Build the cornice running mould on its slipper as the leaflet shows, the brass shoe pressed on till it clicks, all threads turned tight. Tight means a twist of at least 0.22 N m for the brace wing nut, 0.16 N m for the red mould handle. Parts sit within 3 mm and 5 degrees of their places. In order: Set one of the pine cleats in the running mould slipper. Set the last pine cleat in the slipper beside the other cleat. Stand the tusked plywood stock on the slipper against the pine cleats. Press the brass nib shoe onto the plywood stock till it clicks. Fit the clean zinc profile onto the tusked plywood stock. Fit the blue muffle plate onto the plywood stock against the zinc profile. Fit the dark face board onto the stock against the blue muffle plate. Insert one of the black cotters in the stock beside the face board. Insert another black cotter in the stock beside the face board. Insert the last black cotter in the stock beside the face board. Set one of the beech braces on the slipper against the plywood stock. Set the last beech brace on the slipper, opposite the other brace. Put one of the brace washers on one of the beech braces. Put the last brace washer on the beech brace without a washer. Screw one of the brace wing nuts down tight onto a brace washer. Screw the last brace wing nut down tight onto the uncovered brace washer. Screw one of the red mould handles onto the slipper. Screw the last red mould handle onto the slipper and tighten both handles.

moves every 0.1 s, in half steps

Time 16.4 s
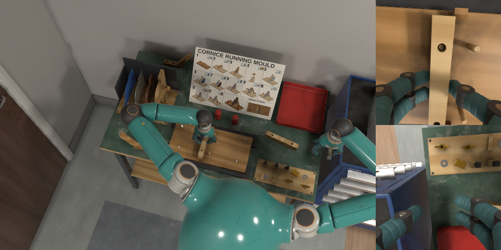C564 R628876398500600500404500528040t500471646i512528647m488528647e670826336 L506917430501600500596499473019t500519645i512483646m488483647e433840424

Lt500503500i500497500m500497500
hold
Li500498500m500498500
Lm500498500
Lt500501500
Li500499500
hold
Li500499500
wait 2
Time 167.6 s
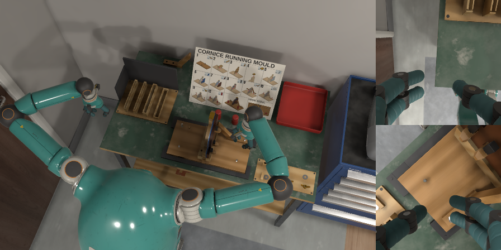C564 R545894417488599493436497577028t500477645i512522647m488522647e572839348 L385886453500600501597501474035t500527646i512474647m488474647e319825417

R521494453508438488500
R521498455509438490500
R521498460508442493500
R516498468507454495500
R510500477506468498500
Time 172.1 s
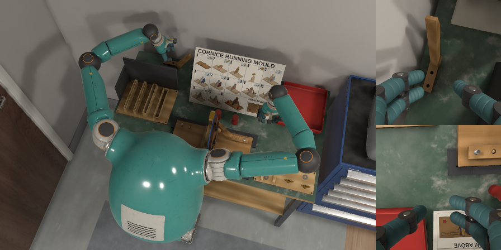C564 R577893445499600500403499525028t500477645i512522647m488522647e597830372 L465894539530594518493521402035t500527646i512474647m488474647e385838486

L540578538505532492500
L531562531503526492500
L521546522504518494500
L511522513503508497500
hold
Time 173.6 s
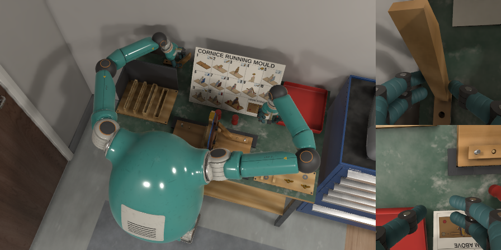C564 R577893445499600500403499525028t500477645i512522647m488522647e597830372 L476919545538591513474524407026t500522645i512478646m488478646e397854490

L504514499t500503501i500498501m500498501
hold
hold
Lt500496500i500503500m500504500
Li500505500m500505500
Lm500505500
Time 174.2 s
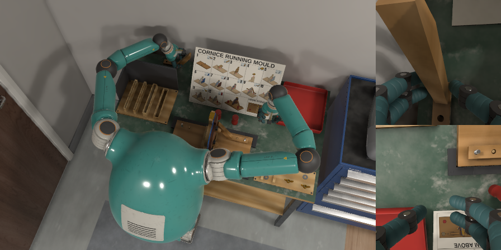C564 R577893445499600500403499525028t500477645i512522647m488522647e597830372 L477920545538591513474524407024t500520645i512479646m488480646e397855490

Lt500496500i500505500m500505500
Lt500496500i500505500m500505500
Lt500496500i500505500m500505500
Lt500501500i500499500m500505500
Lt500496499i500503499m500503499
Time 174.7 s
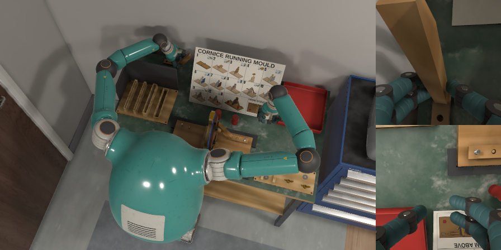C564 R577893445499600500403499525028t500477645i512522647m488522647e597830372 L477920545538591513474524407016t500518646i512483647m488485647e397855490

Lt500486494i500510496m500509496
Lt500477489i500517493m500515493
Lt500476488i500519492m500517492
hold
Lm500517492
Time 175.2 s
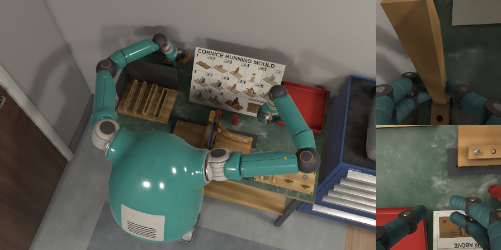C564 R577893445499600500403499525028t500477645i512522647m488522647e597830372 L476920545538591513474524407012t500515645i512485646m488487646e397855490

hold
hold
L500494500
L500484500
L500472500
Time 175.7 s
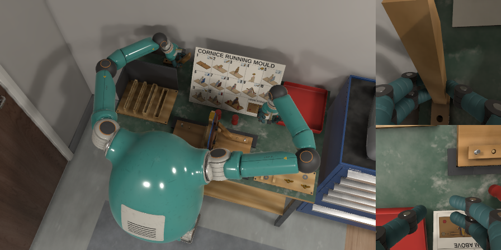C564 R577893445499600500403499525028t500477645i512522647m488522647e597830372 L476918545538591513474524407012t500515645i512485646m488487646e397854490

L502466499
L502470499
L500482500
L498492501
hold
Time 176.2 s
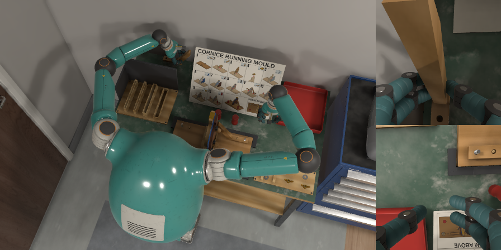C564 R577893445499600500403499525028t500477645i512522647m488522647e597830372 L477913545538591513474524407012t500515645i512485646m488487646e397852490

hold
hold
L500476500
L500450500
L502426499
L502416499
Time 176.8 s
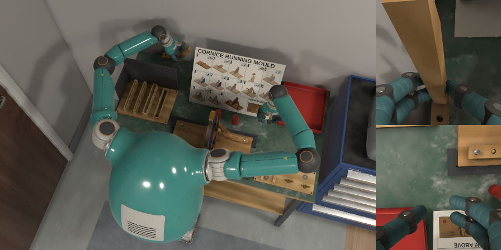C564 R577893445499600500403499525028t500477645i512522647m488522647e597830372 L477904545538591513474524407012t500515645i512485646m488487646e396847490

L502406499e507448497
L502406499
L502406499
L502408499
L502410499
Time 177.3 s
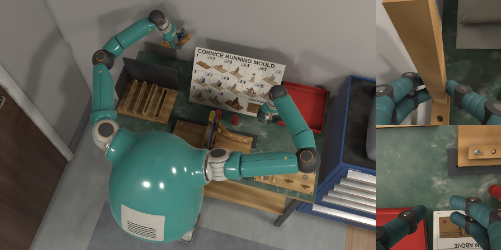C564 R577893445499600500403499525028t500477645i512522647m488522647e597830372 L477878545538591513474524406012t500515645i512485646m488487646e399834488

L502418499
L502434499
L502452499
L502476499
hold
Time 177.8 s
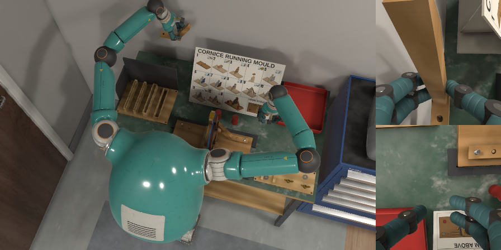C564 R577893445499600500403499525028t500477645i512522647m488522647e597830372 L478863545538591513474524406012t500515645i512485646m488487646e403828487

hold
hold
B496499500
B487496500
B473491500
B460486500
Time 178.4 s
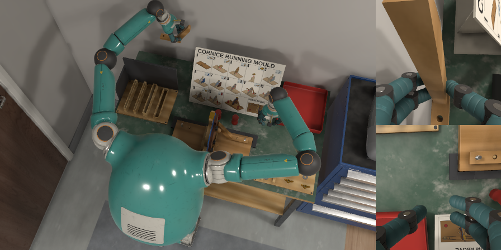C564 R578893440499600499403499525028t500477645i512522647m488522647e597830366 L478863540538592513474524406012t500515645i512485646m488487646e403828481

B451483500
L500494494 B446481500
B444481500
B447482500
B454484500
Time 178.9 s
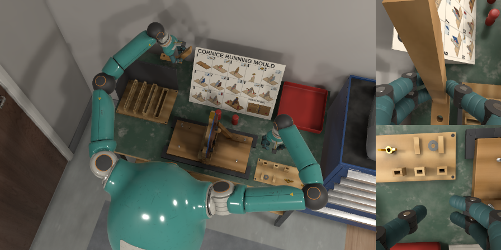C564 R579893408499600500403499525028t500477645i512522647m488522647e599830336 L479862509538591513474524406012t500515645i512485646m488487646e405828451

B464488500
B477492500
hold
hold
hold
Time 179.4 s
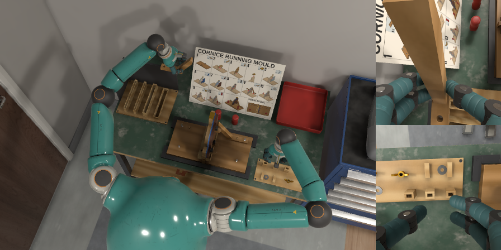C564 R580893397499600500403499525028t500477645i512522647m488522647e600830324 L480862498538591513474524406012t500515645i512485646m488487646e405828440

hold
hold
hold
hold
hold
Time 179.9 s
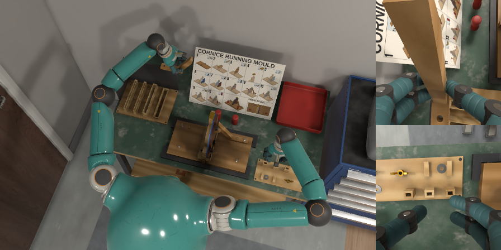C564 R580893398499600500403499525028t500477645i512522647m488522647e600830325 L480862498538591513474524406012t500515645i512485646m488487646e405828440

hold
hold
L505510479
L511524455498500501500
L515536432
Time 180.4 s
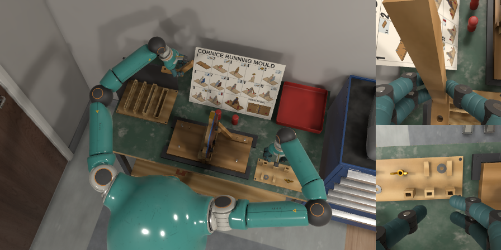C564 R580893398499600500403499525028t500477645i512522647m488522647e600830325 L481865493538592513474524406012t500515645i512485646m488487646e402828440

L517544421496500500500
L519552416
L519556420496500501500
L517560423
L517564427496500500500
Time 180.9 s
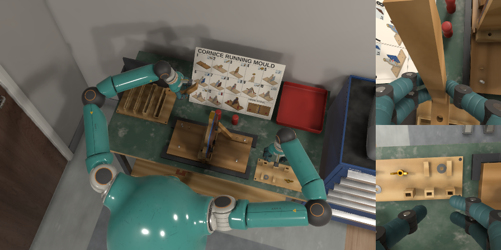C564 R580893398499600500403499525028t500477645i512522647m488522647e600830325 L486879472538592511474522406012t500515645i512485646m488487646e394832440

L516566430
L516568430496502501500e499514503
L517570432
L518570435497500499500
L523560448497500499500
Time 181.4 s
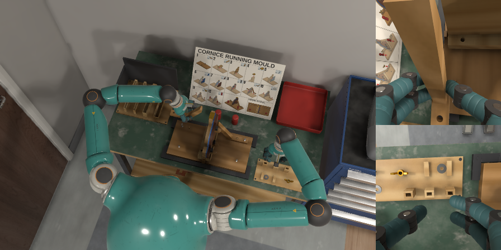C564 R580893397499600500403499525028t500477645i512522647m488522647e600830325 L491897453538592509474520406012t500515645i512485646m488487646e394838441

L529544463i500517494
L530528478498500501500
L524516489
L513506495
hold
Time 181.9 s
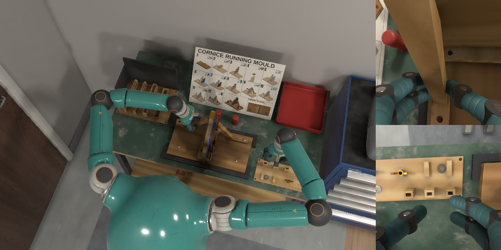C564 R580893398499600500403499525028t500477645i512522647m488522647e600830325 L497905447538592508474519405012t500515645i512485646m488487646e400841442

hold
hold
hold
L501498502
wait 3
L504500499
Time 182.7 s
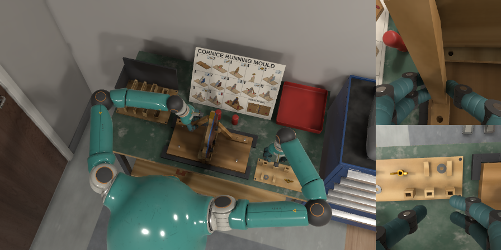C564 R580893398499600500403499525028t500477645i512522647m488522647e600830325 L497904448538592508474519405012t500515645i512485646m488487646e400841442

L509500496501502497500
L509500496
L505502496
L504504499
L502510499
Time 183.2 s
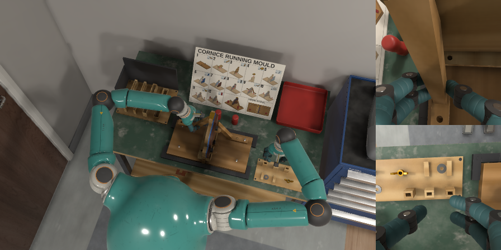C564 R580893397499600500403499525028t500477645i512522647m488522647e600830325 L499905447539592508473520406012t500515645i512485646m488487646e401842442

L500514500
L500518500
L500518500
L498518501
L496520501
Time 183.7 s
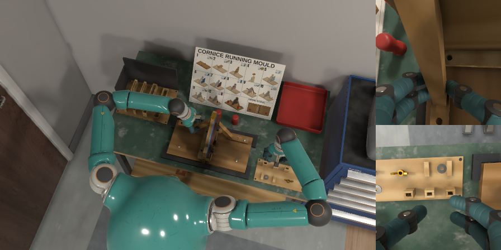C564 R580893397499600500403499525028t500477645i512522647m488522647e600830325 L500909447540591508473520406012t500515644i512485647m488487646e402844443

L496522501
L496524501
L494524502t500479490i500518492m500518492
hold
L496518501
hold
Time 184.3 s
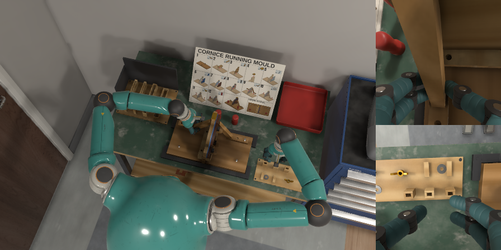C564 R580893397499600500403499525028t500477645i512522647m488522647e600830325 L500911447540591508473520406012t500514644i512484647m488486646e402846443

hold
L496506501
L496494501
L496480501t500480491i500520491m500519492
L496468501
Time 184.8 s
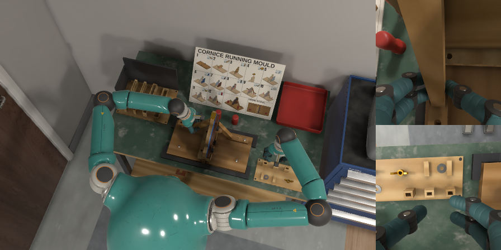C564 R580893398499600500403499525028t500477645i512522647m488522647e600830325 L499908447539592508473520406012t500515644i512485646m488486646e402845443

L500468500
L502478499
Li500518492
L500496500
hold
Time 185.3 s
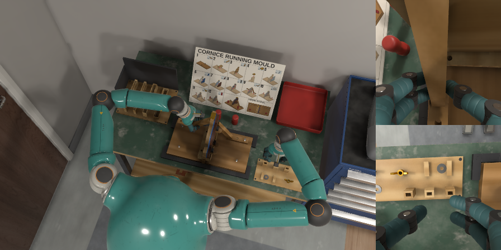C564 R580893398499600500403499525028t500477645i512522647m488522647e600830325 L499904447539592508473520406012t500515644i512485646m488486646e401842442

hold
L501504502492502497500
L501510502484504493500e489512500
L499510503484504493500
L499506503490502495500
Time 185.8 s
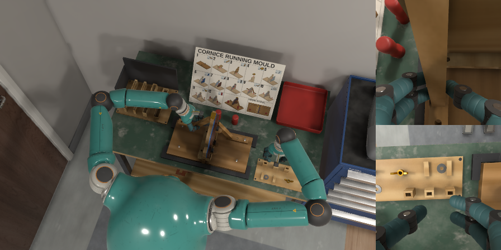C564 R580893398499600500403499525028t500477645i512522647m488522647e600830325 L499906447543590499472512405012t500515644i512485646m488486646e400844442

L501506502495500498500
L500512500
L500516500
L500518500
L500518500
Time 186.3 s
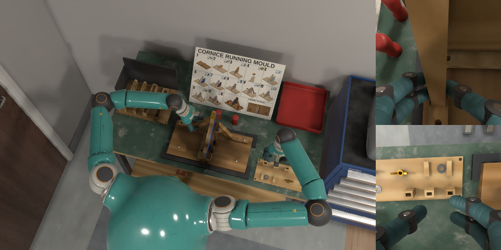C564 R580893398499600500403499525028t500477645i512522647m488522647e600830325 L499910447543590497472511405012t500515644i512485646m488486646e399847443

L500518500
L500518500
L500518500
L500514500
L500510500
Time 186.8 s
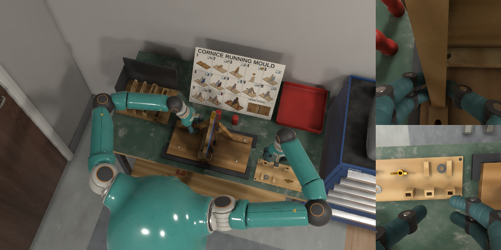C564 R580893398499600500403499525028t500477645i512522647m488522647e600830325 L499914447543590497472511405012t500515644i512485646m488486646e400849443

L500506500
hold
hold
hold
hold
